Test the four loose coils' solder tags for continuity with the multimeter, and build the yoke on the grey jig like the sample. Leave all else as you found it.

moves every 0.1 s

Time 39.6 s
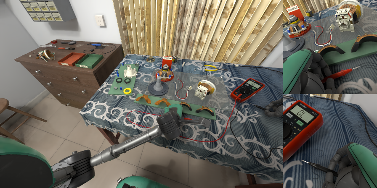C547 R640621325475594525570500572000t518536605i519554607m506544563r490541557l478541551e598591221 L538621316536593506486512402000t518464605i519445607m506457570r491460562l479460556e439605265 E518536

R500498500 Lm500500497r500500497l500500498
R500495500m500501499r500502499 Lm500500497l500500498
R500491500t500506497i501494497 Lm500500497r500500497l500499498
R501487500t500503499i500497499
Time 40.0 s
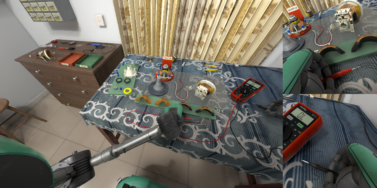C547 R640619325475594524570500572000t518536605i519554607m506545562r490543556l478542551e598590220 L538621316536593506486512402000t518464605i519445607m506456566r491460559l479460554e439605265 E518536

R500483500t500502499 L500498500m500500497r499499498l500499498
R500481500m500500501 L500495500
R500481500r500500501 L500490500t500494497i501507496m500499498r500499499l500499498
R500484500t501505499i501496498 L499488500t500496499i501504498r500499499
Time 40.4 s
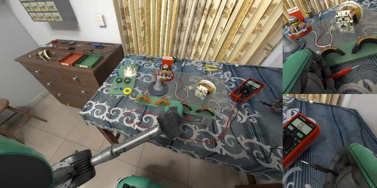C547 R640612325475594524569500572000t518535606i519555608m506545563r490543556l478542551e599589221 L538619316536593506485512402000t518464605i519445607m506456563r490459557l478459552e439605265 E518536

R500490500 L500484500t500497499
R500496500 L500481500r500498499
L500480500
L500484500499501500500
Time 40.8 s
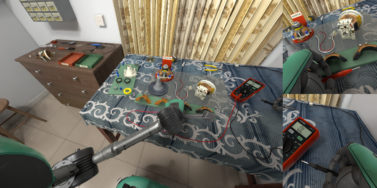C547 R640610325475594524569500572000t518536606i519555608m506545563r490543557l478542551e600588221 L538612316536593506485512402000t518464606i519445608m506456563r490457556l478458551e441605266 E518536

L500490500
L500496500
hold
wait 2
R493499494500500499500 L492497504499499502500e498498506
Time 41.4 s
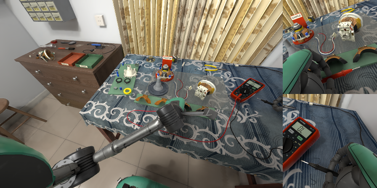C547 R640610325475594524569500572000t518536606i519555608m506545563r490543557l478542551e600588221 L538610316536593505485511402000t518464606i519445608m506456563r490457556l478458551e442605267 E518536

R484498488500500498500 L484494510497498504500e497496510
R472496478500499497500 L472489518495496507500t501496498e497494514
R464495471500499496500 L465486522493495509500t501497498e498492516
R457495466499499495500t500505498i501494497 L459486525491495511500t501496498e497491519
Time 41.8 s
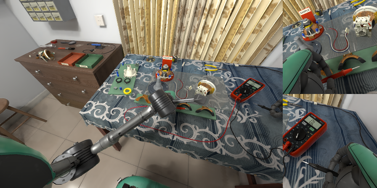C547 R628609315479595524569496572000t518536606i519555608m506545563r490543557l478542551e597592211 L526606323526597500490503401000t519464606i519445608m506456563r490457556l478458551e441603272 E518536

R454495464499499494500t500506497i501493496r500500499 L457487527491495511500i501505498
R452495464499499494500t501507497 L456490528491495511500t501494497i501506497
R451496466500499495500t501508496i501492495 L456492528490494511500
R448496471500499494500 L456493528490494511500t501492497i501507496
